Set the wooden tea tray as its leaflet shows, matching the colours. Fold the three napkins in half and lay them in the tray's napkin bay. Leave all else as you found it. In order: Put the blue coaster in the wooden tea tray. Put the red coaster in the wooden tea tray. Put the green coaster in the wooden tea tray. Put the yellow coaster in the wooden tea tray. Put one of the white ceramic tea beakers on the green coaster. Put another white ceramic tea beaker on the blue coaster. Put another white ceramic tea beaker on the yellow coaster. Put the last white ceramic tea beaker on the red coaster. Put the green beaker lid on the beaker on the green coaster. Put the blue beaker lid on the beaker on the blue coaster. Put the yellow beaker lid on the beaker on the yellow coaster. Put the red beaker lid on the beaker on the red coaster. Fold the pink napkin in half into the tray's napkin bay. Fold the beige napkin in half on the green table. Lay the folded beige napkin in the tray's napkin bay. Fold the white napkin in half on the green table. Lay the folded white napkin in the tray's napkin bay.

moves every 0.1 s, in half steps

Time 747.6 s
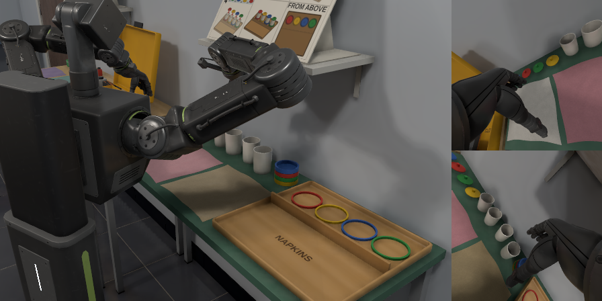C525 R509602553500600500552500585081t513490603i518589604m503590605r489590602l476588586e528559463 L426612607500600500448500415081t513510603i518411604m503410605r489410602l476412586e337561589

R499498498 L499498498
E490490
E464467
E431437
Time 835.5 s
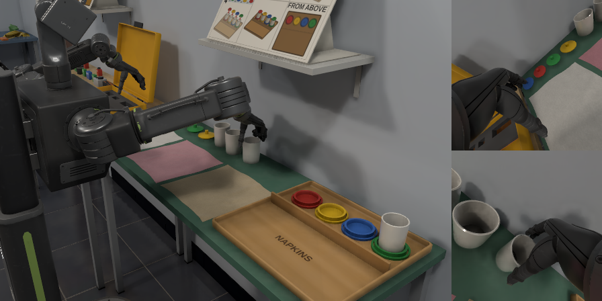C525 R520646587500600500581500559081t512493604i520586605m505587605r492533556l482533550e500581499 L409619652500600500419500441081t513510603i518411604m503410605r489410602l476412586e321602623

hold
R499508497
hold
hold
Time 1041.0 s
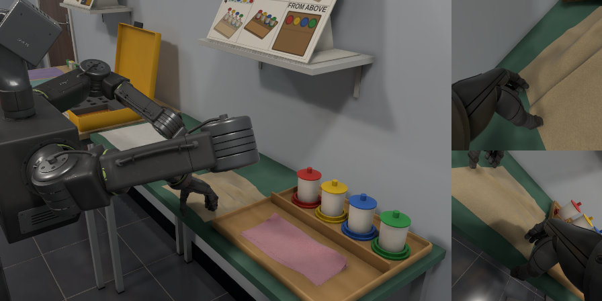C525 R480657498500600500581500558060t512503604i517575606m504575605r489576602l477576591e501580428 L478658557500600500419500441060t512497604i518425606m503424605r489424602l477423591e396588578

R544488533e497490501
R553490539
R556492542
R557492543
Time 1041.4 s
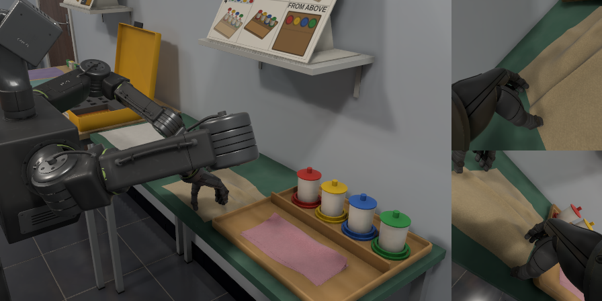C525 R488655504500600500581500558060t512503604i517575606m504576605r489576602l477576591e500579429 L478658557500600500419500441060t512497604i518425606m503424605r489424602l477423591e396588578

R557492543
R558492541
R555492540e498498519
R546494534
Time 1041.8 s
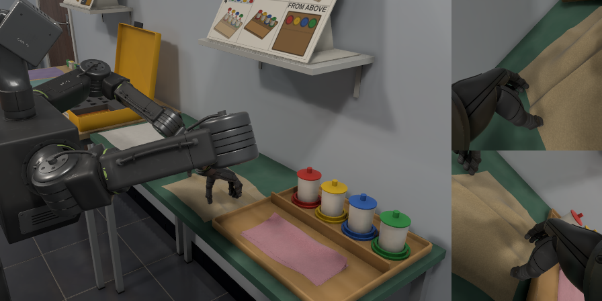C525 R497654511500600500581501558060t512503604i517575606m504576605r489576602l477576591e500579431 L478658557500600500419500441060t512497604i518425606m503424605r489424602l477423591e396588578

R534494526
R521496516
hold
hold
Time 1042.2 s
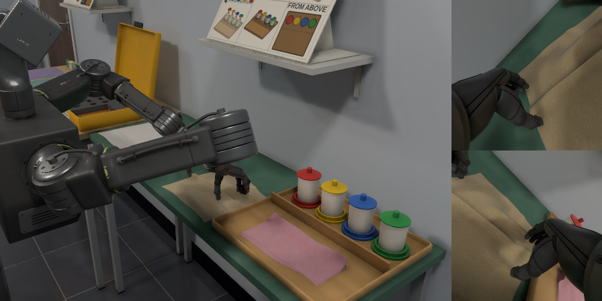C525 R502654514500600500581500558060t512503604i517575606m504576605r489576602l477576591e500579433 L478658557500600500419500441060t512497604i518425606m503424605r489424602l477423591e396588578

hold
hold
R502504505t500504501i500499500m500497500r500498500l500498500 L498500495501500498500t500497500i500502500m500503500r500502500l500503501
R508510512t500506501m500499500r500496500 L498502490t500496500i500501500m500501500r500503500
R512514516503500499500t501515500i500494500m500497500 L499504487t501486500i500506500m500504500
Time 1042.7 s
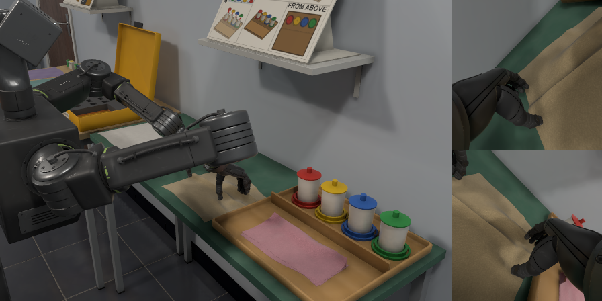C525 R503655515500600500581500558054t513507605i517574606m504574605r490574602l478572593e500579434 L478658556500600500419500441056t513494604i518426606m503426605r489426602l477427592e396589578

R515516520t500501500i500497500 L499504487503500499500t500499500i500499500m500501500
R512516516t500509499i500495500m500495500 L500504489t500489500i500506500m500504500
R510516513501500498500t499494500i500501500m500499500l499504499 L499504493t500505500i500499500m500501500l499497499
R505514509t500495500 L498506495t500504500
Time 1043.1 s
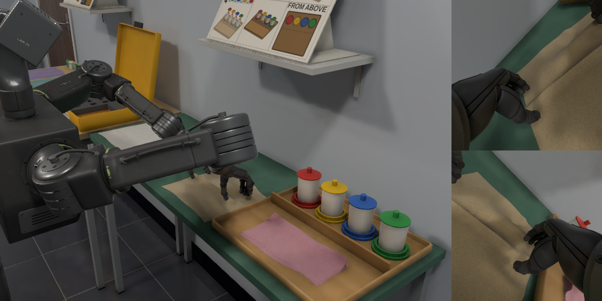C525 R505657518500600501581499558044t513514604i517570606m504571605r490572602l478572593e500581436 L478659555501600501419501441045t513487605i518430606m503429605r489427602l477427592e398589578

R503514503l499504499 L497508497i500498500
R500514500 L499508497
R498514499 L498508499
R498514499 L498508499
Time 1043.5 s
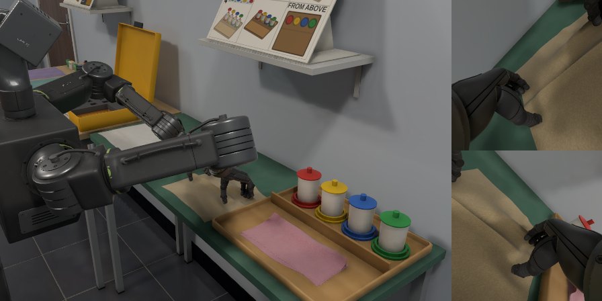C525 R505660519501600501581499558052t513507605i517572606m504572605r490572602l477575592e501583437 L478661554501600501419501441052t513493605i518428606m503428605r489427602l477426592e398590578

R498514499 L498508499
hold
hold
Lm500499500
Lt500501500
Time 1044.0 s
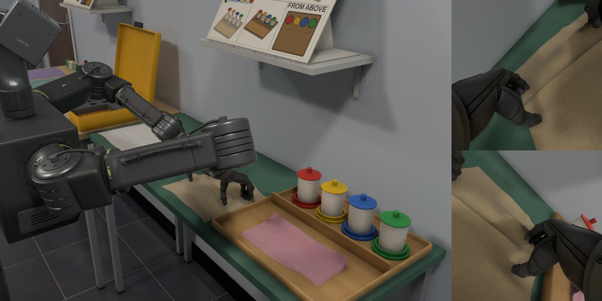C525 R505661519501600501581499558052t513507605i517572606m504572605r490572602l477575592e501584438 L478661554501600501419501441052t513493605i518428606m503428605r489427602l477426592e398590578

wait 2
Rt500505500i500496500m500495500r500495500l500495500 Lt500495500i500504500m500505500r500505500l500503500
Ll500503500
Rm500495500r500495500 Ll500503499
Ri500496500m500495500r500495500l500496500 Li500504500m500505500r500505500
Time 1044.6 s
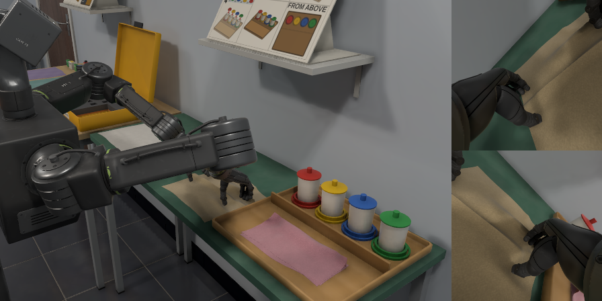C525 R505661519501600501581499558048t513508605i517568606m504568605r490568602l477570592e501584438 L478661554501600501419501441049t512492605i518431606m503430605r490432603l477430593e398590578

Rt500505500i500495500m500495500r500495500l500495500 Li500505500m500505500r500505500
Ri500495500m500495500r500495500l500495500 Lt500495500m500505500r500505500l500502499
Ri500494500m500495500r500495500l500496500 Li500505500m500505500r500506500l500506500
Ri500494500m500494500r500495500l500495500 Li500505500m500505500r500506500l500506500
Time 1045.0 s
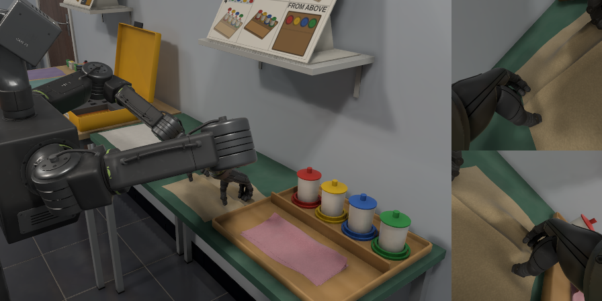C525 R505661519501600501581499558044t512508605i517564606m504565606r490563602l477565592e501584438 L478661554501600501419501441046t512492605i517434606m503433605r490437603l477432591e398590578

Rt500501500i500494500r500494500l500495500 Lt500499500i500506500m500505500r500506500l500506500
Ri500494500m500494500r500494500l500495500 Li500507500m500505500r500506500l500506500
Rt500499500i500493500m500494500r500494500l500495500 Lm500506500r500506500l500506500
Ri500493500m500498500r500494500l500495500 Li500508499m500506500r500506500l500505500
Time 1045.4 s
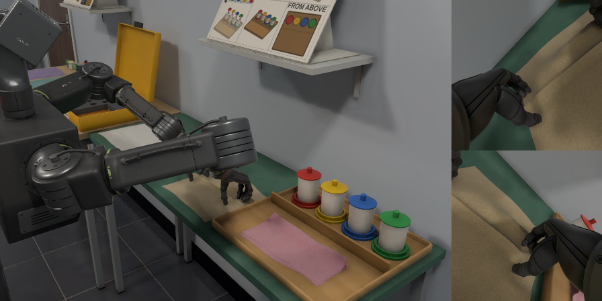C525 R505661519501600501581498558038t512508605i517555606m504562606r490555602l477559592e501584438 L479661555501600501419502441042t512492605i518437606m503438606r490445603l477441591e398590578

Ri500493500m500499499r500494500l500495500 Li500503499m500506499r500506500l500505500
R497504497i500493500r500494500l500495500 Lt500498500i500503499m500502499l500503500
Ri500492499r500494500l500494500 Lt501486499i500506499m500505499r500498499
Rt500508500i500494498m500498500r500499500l500496500 Lt502475496i500512497m500506498
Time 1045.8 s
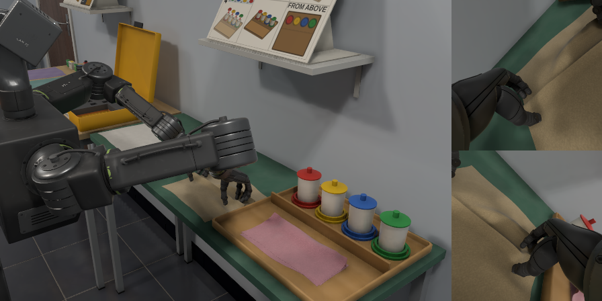C525 R505661519501600501581498558035t512508605i517551607m504561605r490548603l476552592e501584437 L478661554501600501419501441036t512490604i518442605m503441605r490450602l477445591e398590578

Rt501520497i500488495m500495499 Lt503467491i500517495m500509497r500497500l500501500
Rt500505500i500496499m500498500r500497500l501497500 Lt503469491i499514496m500509498r500502500l500503500
Ri500501501m500495500r500494500l501494500 Lt502481493i499511497m500508498r500505500l500506500
Ri500505502 Li499510498m500507500r500506500l500506500
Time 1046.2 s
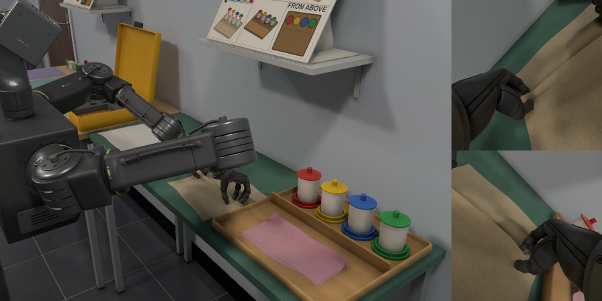C525 R505661519501600501581499558024t512515604i518545605m504558605r489545603l477548592e501584437 L478661554501600501419501441000t514465600i517454603m503451603r490450602l476448592e398591578

Rm500496500r500494499l500494500 Lt502488495i500512496m500506499r500506500l500506500
Rm500495500r500495499l500495500 Lt502486494i500513495m501506499r500506500l501505500
Rl500496500 Lt502484493i499514495m501507498r500505500l501505500
Rm500495500 Lr500504500
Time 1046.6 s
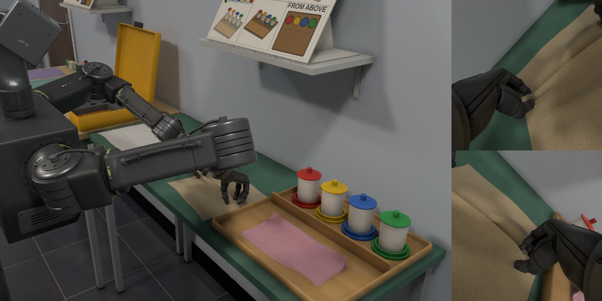C525 R505661519501600501581499558022t512515605i517546605m504552605r489538602l477541592e501584437 L478661554501600501419502441000t514466601i517455604m504454604r489457602l477455592e398591578

Rm500495500 Lt502483492i500516494m500507498r500503500l500503500
Rm500495500 Lt503482492m500507498r500503500l500503500
Rm500495500 Li502516493m500507497l500503500
Rm500495500 Lt503480491i502517493m500508497r500502500
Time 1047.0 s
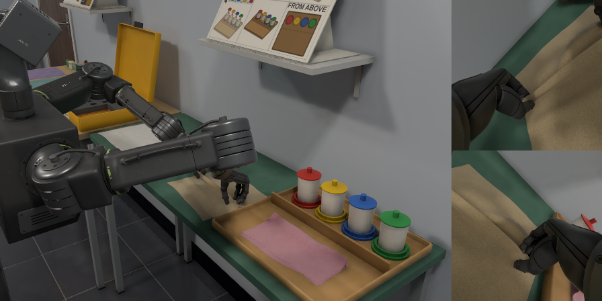C525 R505661519501600501581499558019t512515605i517546605m504546605r489538602l477540592e501584437 L479661554501600501419502441000t514467602i515456605m503456604r489460602l477458592e398590578

Rm500495500 Li501518493l500502500
Rm500496500 Lt501479490r500501500
Rt501519497i500493498m500497498r500502500l500501500 Lt501478490i498519492m501506498
Rt502530492i499487495m500494496 Lm501506498
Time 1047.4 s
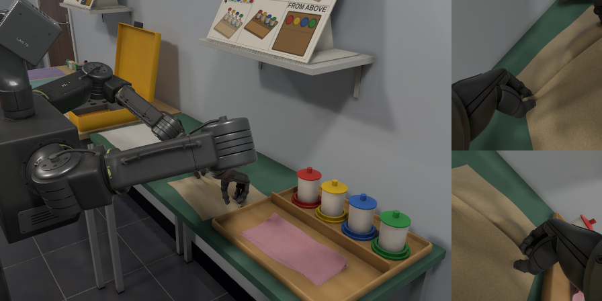C525 R505661519501600501581498558015t512517605i518546605m504544606r489538602l477540592e501584438 L478661555501600501419502441000t515467602i518456606m503460603r489461602l477460592e398590578

Rt504536487i499484492m500492495r500501500 Lt501476489i498519491
Rt503526489i499488494r500499501l500499500 Li498520490m501506497
Rm501494498 Lt501475488m502506497
Rt503523490i499486494r500499500 Lt501475488
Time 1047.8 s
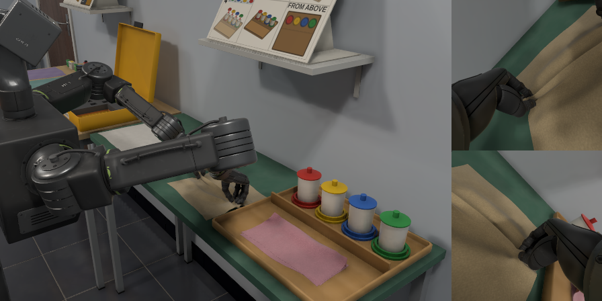C525 R505661519501600501581499558000t513531602i517542604m503541603r489539602l477541592e501584437 L478661554501600501419502441000t515467603i518456606m502462603r489462602l477460592e398590578

Rm501493497
Rt503524489i498485494m500492497
hold
Rt503525488i497485493
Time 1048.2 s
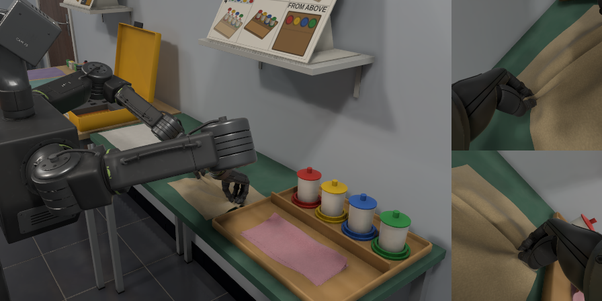C525 R505661519501600501581499558000t513531603i518540605m504540604r489538602l477540592e501584437 L478661555501600501419502441000t516467603i519456606m505461604r489462602l477460592e398590578

Rm500492496
Rt503527487i498485492m500492496
Rm500491496
hold
hold
Ri498484492
hold
hold
hold
Rt504528487m500491495
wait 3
